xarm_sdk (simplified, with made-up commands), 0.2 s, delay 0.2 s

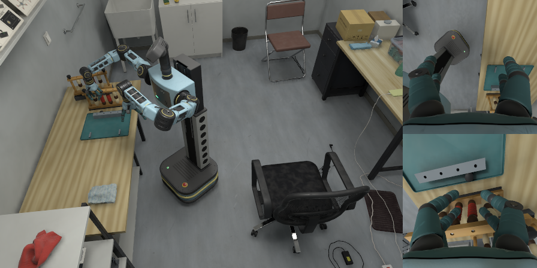R 373 -546 942, 0 0 -100, 68 -73 0, 36, tips 19 -26 131, 19 26 131, -19 26 132, -19 -26 131. L 349 37 1126, 0 0 -100, 81 -59 0, 112, tips 19 66 131, 19 -66 131, -19 -66 131, -19 66 131. Base. Camera 784 1250 2262, -41 -54 -74, -76 65 -5
right.set_servo_cartesian([373.1, -546.0, 942.2, -179.9, 0.1, 43.2])
right.set_gripper_position(276)
right.move_thumb(19.0, -26.2, 131.3)
right.move_index(18.6, 26.3, 131.1)
right.move_middle(-18.6, 25.8, 131.5)
right.move_ring(-18.6, -25.8, 131.5)
left.set_servo_cartesian([348.7, 36.7, 1126.2, 180.0, 0.1, 54.0])
left.set_gripper_position(850)
left.move_thumb(18.5, 66.1, 131.0)
left.move_index(18.6, -66.1, 131.0)
left.move_middle(-18.6, -66.1, 131.0)
left.move_ring(-18.6, 66.1, 131.0)
base.move(0.0, 0.0, 0.0)

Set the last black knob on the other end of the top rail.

right.set_servo_cartesian([372.8, -544.2, 870.6, -180.3, 0.0, 44.1])
right.move_index(18.6, 26.8, 130.9)
right.move_middle(-18.6, 26.2, 131.5)
right.move_ring(-18.6, -26.1, 131.5)
left.set_servo_cartesian([348.8, 36.5, 1126.2, 180.0, 0.1, 54.0])
